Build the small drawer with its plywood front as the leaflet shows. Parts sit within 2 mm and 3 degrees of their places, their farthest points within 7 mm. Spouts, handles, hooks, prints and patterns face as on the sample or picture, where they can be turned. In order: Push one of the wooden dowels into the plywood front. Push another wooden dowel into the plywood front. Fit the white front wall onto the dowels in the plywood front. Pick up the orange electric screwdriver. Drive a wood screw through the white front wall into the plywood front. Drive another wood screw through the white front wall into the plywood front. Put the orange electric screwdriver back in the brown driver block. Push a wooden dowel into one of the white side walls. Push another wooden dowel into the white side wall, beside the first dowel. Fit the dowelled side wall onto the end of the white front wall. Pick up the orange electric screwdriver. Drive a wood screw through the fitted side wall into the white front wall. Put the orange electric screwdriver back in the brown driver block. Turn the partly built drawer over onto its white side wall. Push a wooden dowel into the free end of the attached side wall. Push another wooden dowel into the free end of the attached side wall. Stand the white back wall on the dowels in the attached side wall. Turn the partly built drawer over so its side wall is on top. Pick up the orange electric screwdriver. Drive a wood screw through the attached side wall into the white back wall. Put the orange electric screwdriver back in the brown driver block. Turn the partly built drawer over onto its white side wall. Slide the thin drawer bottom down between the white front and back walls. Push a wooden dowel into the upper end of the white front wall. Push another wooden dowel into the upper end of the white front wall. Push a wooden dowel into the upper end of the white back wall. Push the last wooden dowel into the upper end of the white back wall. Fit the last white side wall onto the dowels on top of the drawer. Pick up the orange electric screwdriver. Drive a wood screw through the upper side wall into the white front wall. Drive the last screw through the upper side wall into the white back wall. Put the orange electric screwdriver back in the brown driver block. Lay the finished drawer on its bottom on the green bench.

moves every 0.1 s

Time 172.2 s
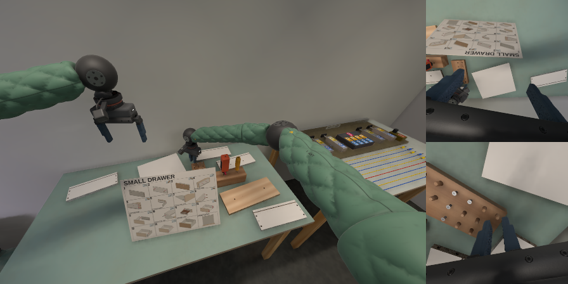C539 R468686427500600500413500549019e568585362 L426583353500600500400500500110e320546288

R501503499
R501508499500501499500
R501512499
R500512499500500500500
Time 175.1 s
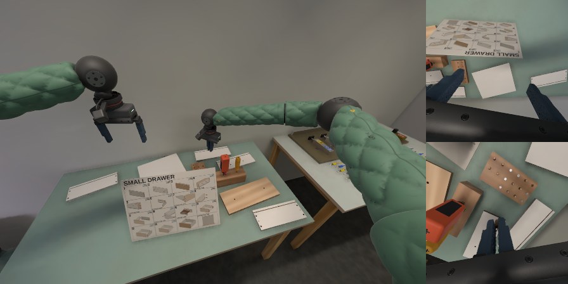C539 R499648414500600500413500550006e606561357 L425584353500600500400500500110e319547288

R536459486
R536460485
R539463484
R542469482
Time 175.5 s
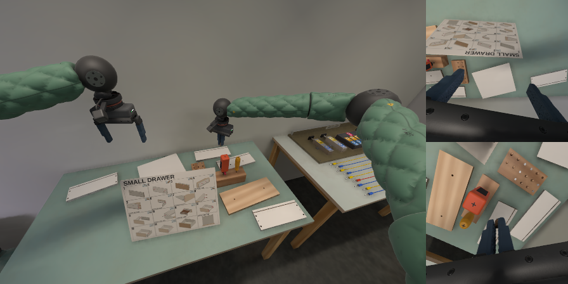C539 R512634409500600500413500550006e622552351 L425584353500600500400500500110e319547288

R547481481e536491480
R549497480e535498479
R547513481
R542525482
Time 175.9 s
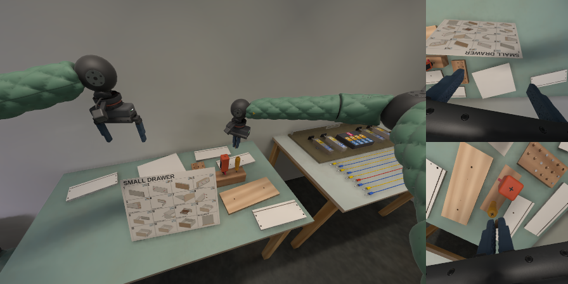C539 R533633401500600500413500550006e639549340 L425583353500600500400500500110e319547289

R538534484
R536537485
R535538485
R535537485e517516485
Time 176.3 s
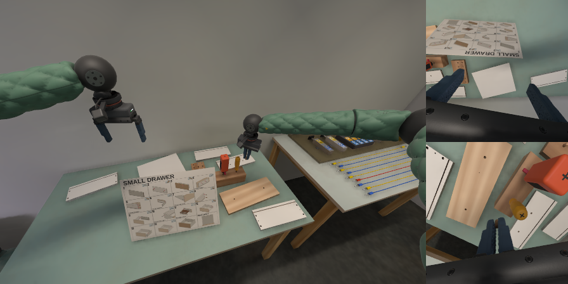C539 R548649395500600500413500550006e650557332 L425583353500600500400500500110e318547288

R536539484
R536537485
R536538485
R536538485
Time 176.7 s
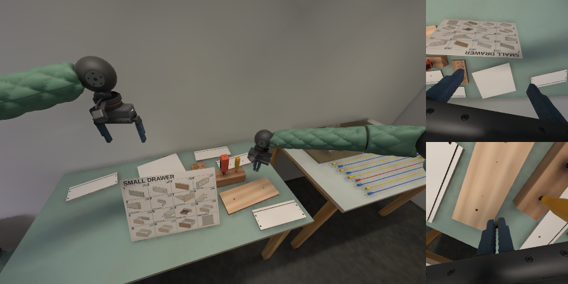C539 R563666389500600500413500550006e659564323 L425584354500600500400500500110e318547288

R536539485
R534538486e512515485
R529534488e507513490
R522531490e504511494
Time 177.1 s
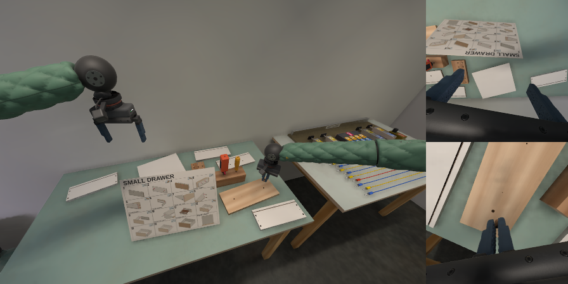C539 R576682384500600500413500550006e666569315 L425583354500600500400500500110e318547288

R511524495
R504518497
R500509499
hold
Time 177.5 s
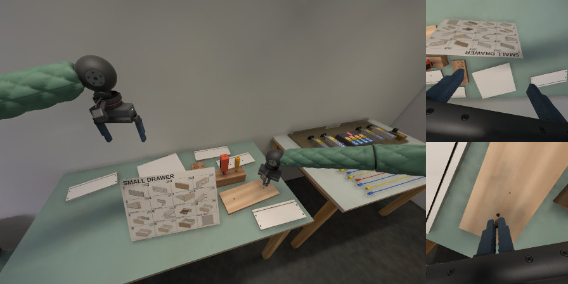C539 R578688383500600500413500550006e666573314 L425583354500600500400500500110e318547288

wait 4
R500499499
hold
hold
R499499499
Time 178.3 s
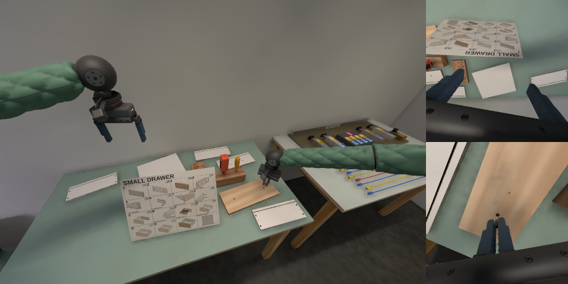C539 R577688383500600500413500550006e666572315 L425583354500600500400500500110e318547288

hold
hold
hold
R500504499
R500510499
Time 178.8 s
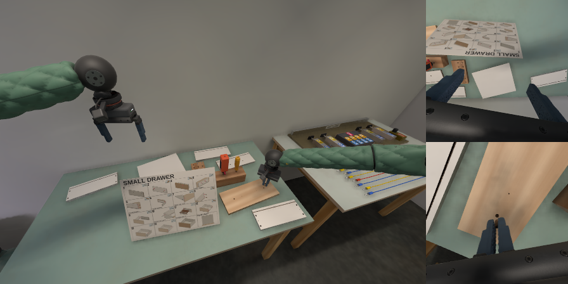C539 R577690383500600500413500550006e665573315 L425583354500600500400500500110e318547289

R500513499
R500512499
R500508499
R501504499
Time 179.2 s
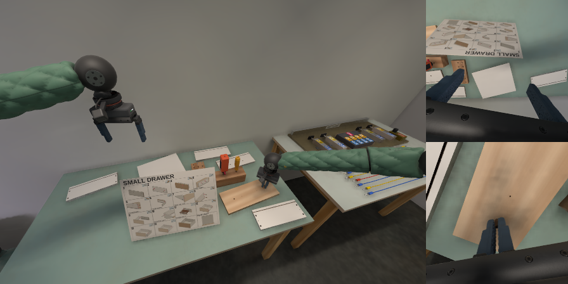C539 R577695383500600500413500550006e664576316 L425583354500600500400500500110e318547288

R501502499
R501503499
hold
R501501499500500501500
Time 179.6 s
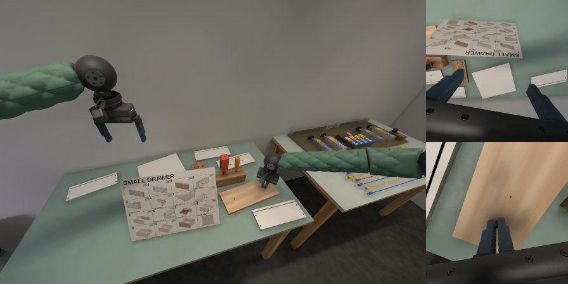C539 R577695383500600500413500550006e664576316 L425583354500600500400500500110e318547289

hold
hold
R501499499
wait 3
R500499499500500500511
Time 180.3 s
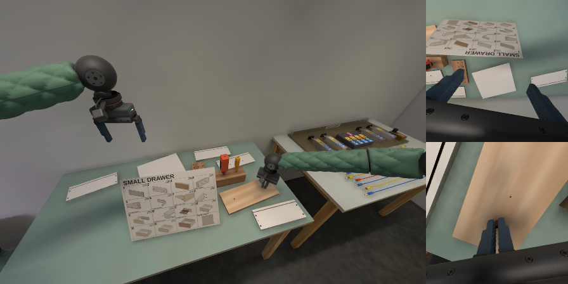C539 R577695383499600500413500550006e664576316 L425583354500600500400500500110e318547288

hold
hold
hold
R500498499
R500493499
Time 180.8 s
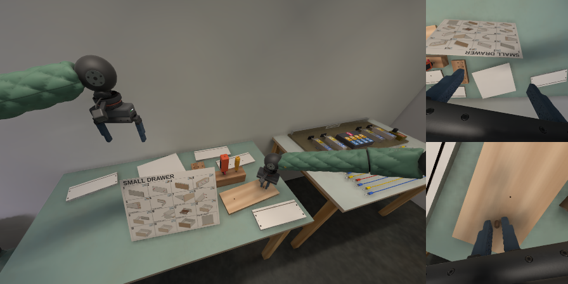C539 R577695383499600500413500550017e664576316 L425583354500600500400500500110e318547288

R501488498
R505487496
R508490494
R508498495
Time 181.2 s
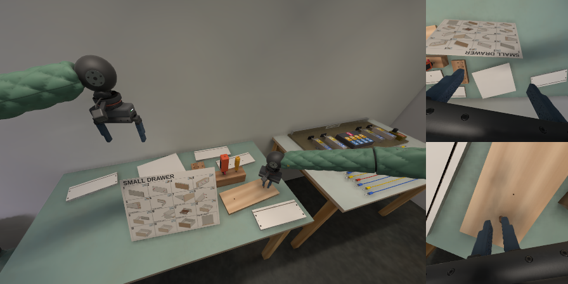C539 R579691382499600500413500550017e666574313 L425583354500600500400500500110e318547288

R505505497
R502508498
R500508499
R501509499
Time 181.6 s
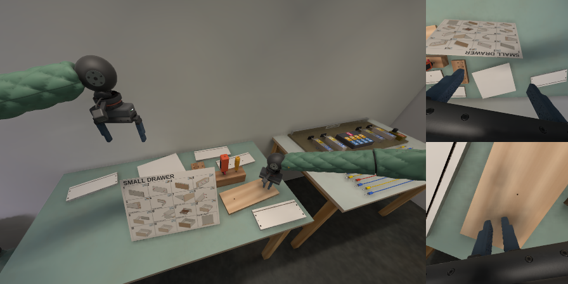C539 R580694382499600500413499550017e666575313 L425583354500600500400500500110e318547289

R501510499
R501509499
R501508498
hold
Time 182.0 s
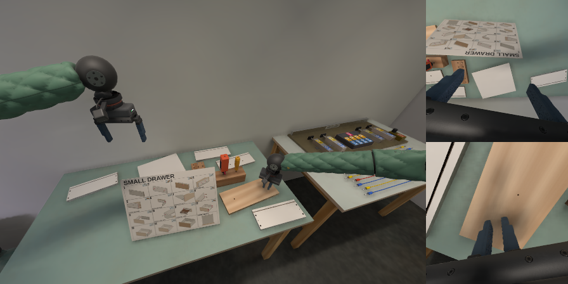C539 R580695382499600500413499550017e666576314 L425583354500600500400500500110e318547290

hold
R501508498
R501509498
hold
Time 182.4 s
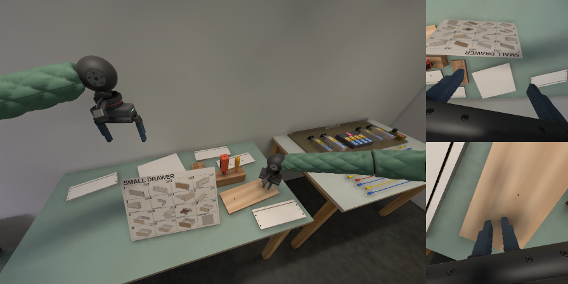C539 R580695382499600500413499550017e666576314 L425583354500600500400500500110e318547290

hold
R501500498
R501492499
R499481500
R496472500e499487504
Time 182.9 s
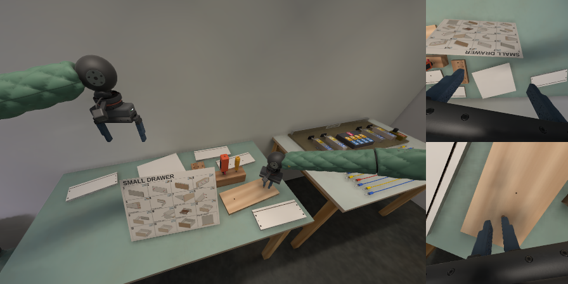C539 R580692382499600500413500550017e667575312 L425583354500600499400500500110e318547288

R487466503
R479463507
R473459511
R470457513
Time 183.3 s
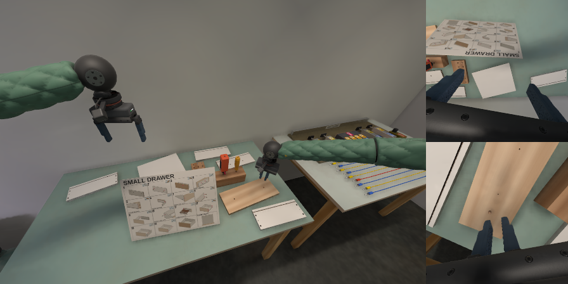C539 R572677385499600500413499550017e665569316 L425583354500600500400500500110e318547289

R469457513
R469456513e479484524
R470456512e480481523
R470455512
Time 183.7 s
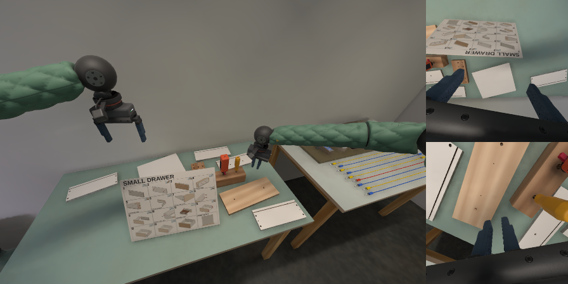C539 R558656391500600500413500550017e659561323 L425583353500600500400500500110e318546288

R469456512
R470454513
R469456513
R469459513
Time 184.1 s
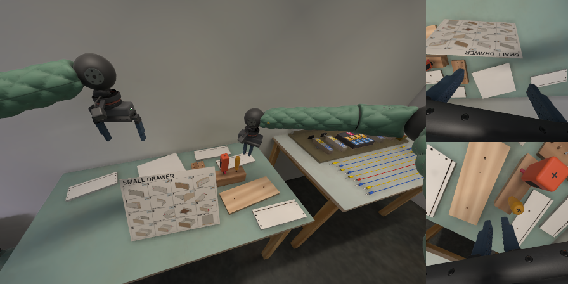C539 R544638397500600500413500550017e651554331 L425582354500600500400500500110e318546288

R464463515e466485527
R461473516
R456489518
R457509518
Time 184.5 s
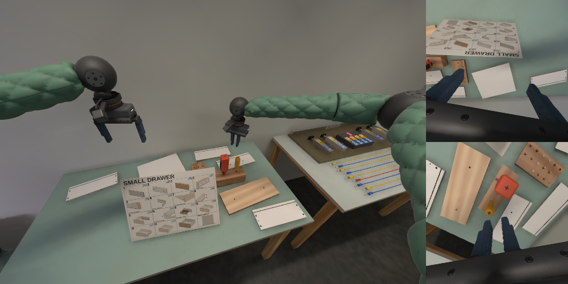C539 R527631405500600499413500550017e638550341 L425584353500600500400500500110e319547288

R460524517
R465534515
R469539513501500500500e458523522
R469541513
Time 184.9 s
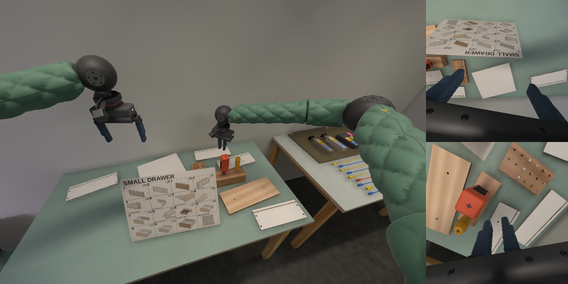C539 R512645411500600499413500550017e622557351 L425583353500600500400500500110e319546288

R469540513
R469541512
R469541513
R469541513
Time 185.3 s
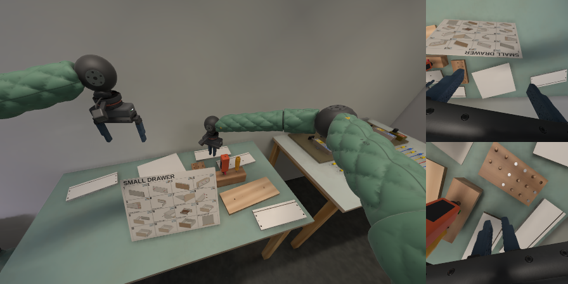C539 R498663417500600499413500550017e606567357 L425583353500600500400500500110e319546288

R469540513
R470539512
R473536511
R478530509
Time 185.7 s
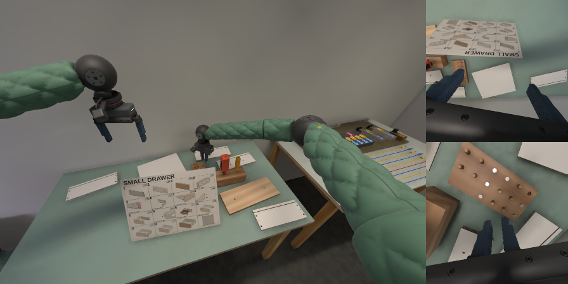C539 R486679423500600499413500550017e590579360 L425583353500600500400500500110e320546288

R487524505
R496519501
R501508500
hold
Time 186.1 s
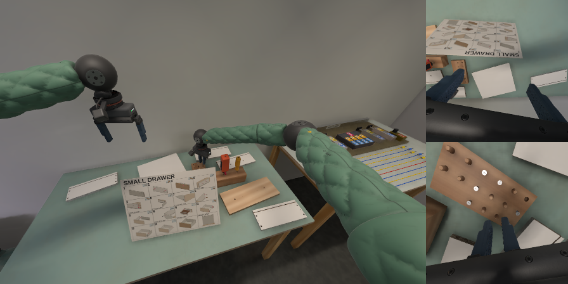C539 R484686424500600500413500550017e584584360 L426583353500600500400500500110e320546288

hold
hold
R501499499
hold
R502499499
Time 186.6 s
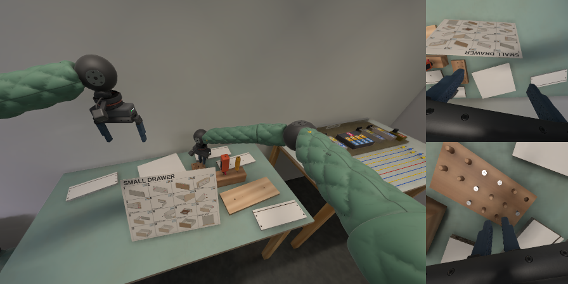C539 R484686424500600500413500550017e584584360 L425583353500600500400500500110e320546288

R503498499
hold
hold
hold
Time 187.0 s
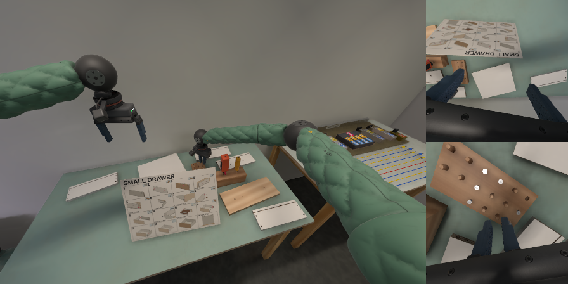C539 R484686424500600500413500550017e584584360 L425583353500600500400500500110e320546288

R500504498
R500509499
R501513499
R501512500e485511500
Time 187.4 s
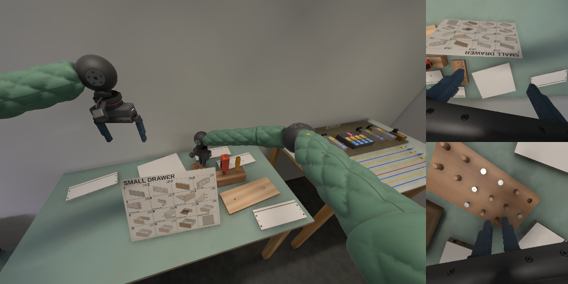C539 R484691424500600500413500550017e583586360 L425583353500600500400500500110e320546288

R501510499e486509500
R501506498
R501503498
hold
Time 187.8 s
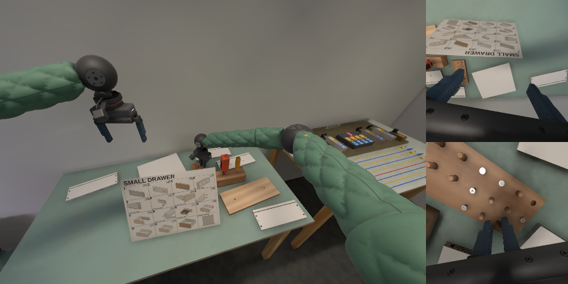C539 R484694424500600500413500550017e582588360 L426583353500600500400500500110e320546288

hold
R501498499500500500483
hold
hold
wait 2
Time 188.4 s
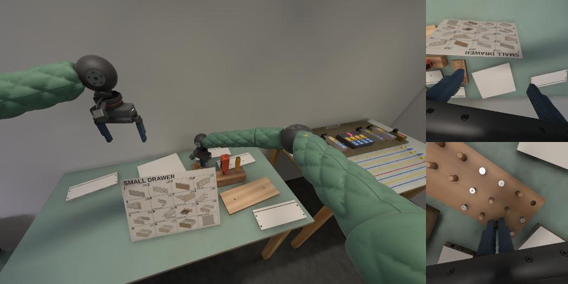C539 R484694424500600500413500550006e582588360 L426583353500600500400500500110e320546288

hold
hold
hold
R500498499
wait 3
R501490499
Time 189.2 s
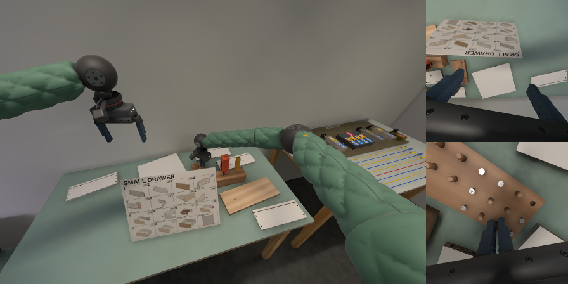C539 R484694424500600500413500550006e582588360 L426583353500600500400500500110e320546288

R501481499
R502475499
R502472497
R505467494
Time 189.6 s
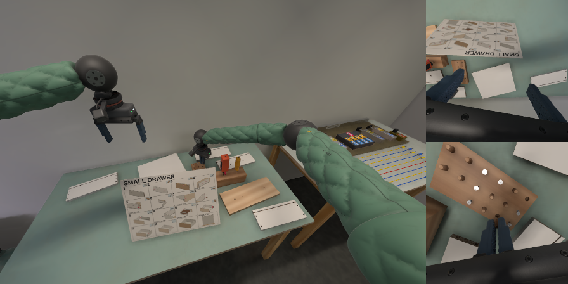C539 R484687424500600500413500550006e585583360 L426583353500600500400500500110e320546288

R507461491
R510454489
R511450486
R512448486
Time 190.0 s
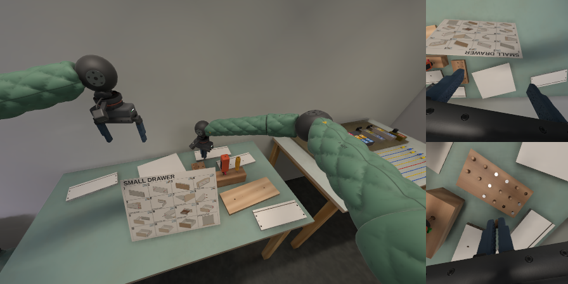C539 R487670420500600500413500550006e594572360 L426583353500600500400500500110e320546288

R513448484
R516450480e518474497
R519455476
R525461470
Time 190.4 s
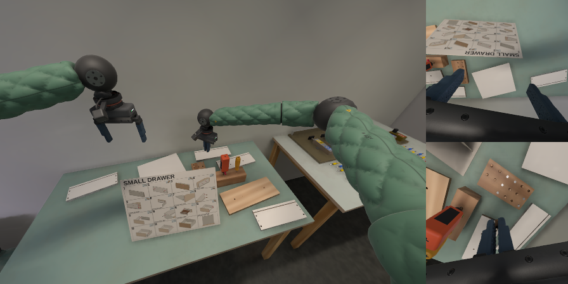C539 R492649413500600501413500550006e605559358 L425583353500600500400500500110e319546288

R529470464
R533481460
R534489458
R535498457
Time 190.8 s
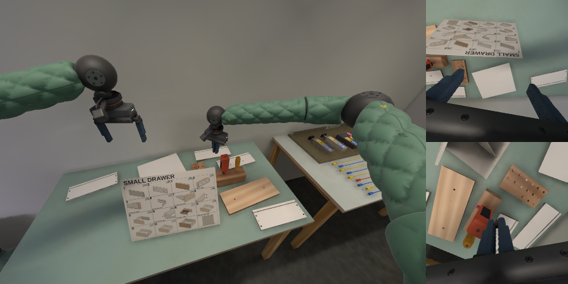C539 R506638396500600501413499550006e622554351 L425583353500600500400500500110e319547288

R534505458e532502483
R533515460e530505483
R530523463
R527534466
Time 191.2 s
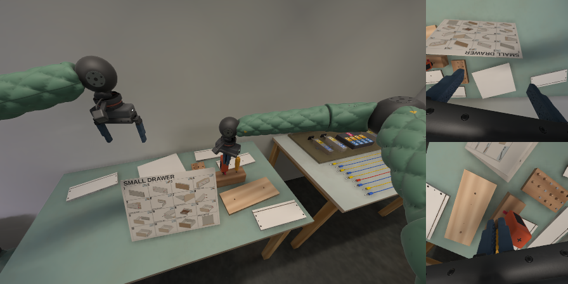C539 R519644380500600500413500550006e636555343 L425584353500600500400500500110e319547288

R523540472
R518546478
R514549482
R513551484e501527497
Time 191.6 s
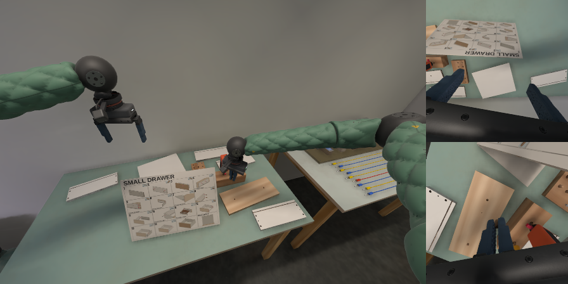C539 R527663370500600500413500550006e642566338 L425584354500600500400500500110e319547288

R512549486e498526498
R510547487e498526498
R508540489e497522499
R505531493e495520500
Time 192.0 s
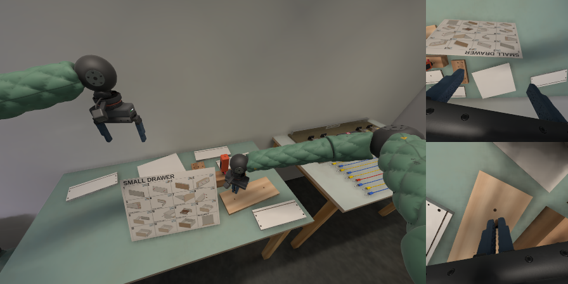C539 R531682365500600500413500550006e642575337 L425583354500600500400500500110e319547288

R503521498e494513502
R501509500e493508503
R500502499
hold
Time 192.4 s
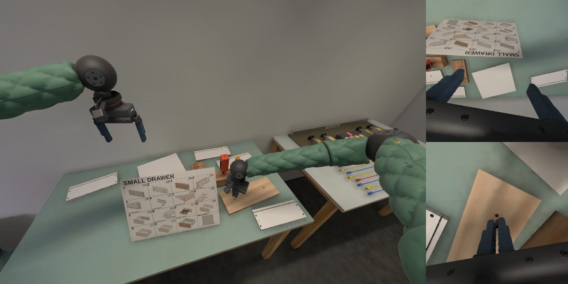C539 R531688365500600500413500550006e642579337 L425583354500600500400500500110e319547288

hold
hold
R502504499
R502509499
R501512498
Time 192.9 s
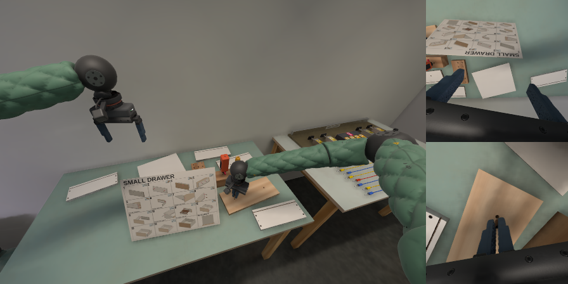C539 R531690365500600500413500550006e641580337 L425583354500600500400500500110e319547289

R501511499
R501508499500499500500
R501505499
R500503499
